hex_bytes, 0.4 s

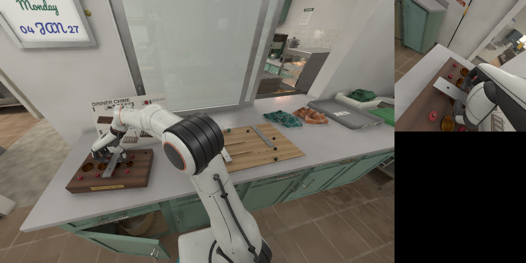R -427 554 425, 1 100 -3, -100 1 -8, 17, tips 24 40 155, 25 92 156, 9 64 89, -14 61 79, -31 60 72. Base. Camera 1563, 0 64 77, 100 0 0

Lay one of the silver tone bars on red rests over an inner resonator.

8047F9866800800800FD3800800800800800800800800800800800800800800800800800800
